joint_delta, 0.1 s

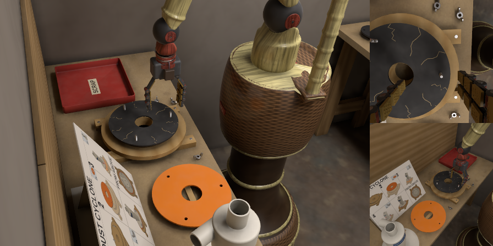R joints -7 9 31 118 0 22 -89, 437 48 132, 0 0 -100, -100 -10 0, 98. Torso joints 264. Camera 672 1126 992, -21 -73 -65, -97 24 5

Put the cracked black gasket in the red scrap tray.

R500527518487499469501500
